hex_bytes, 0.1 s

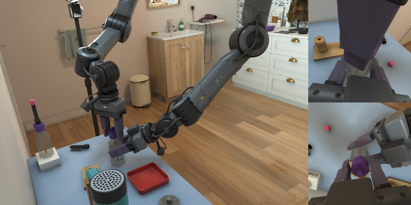R -172 432 791, -2 100 -1, 87 1 -49, 43. L -173 493 792, -90 43 11, 12 0 99, 50. Base. Camera 555, -3 39 92, 100 8 0

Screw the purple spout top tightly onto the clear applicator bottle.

800800800800800800F85800800800800800800911800800800
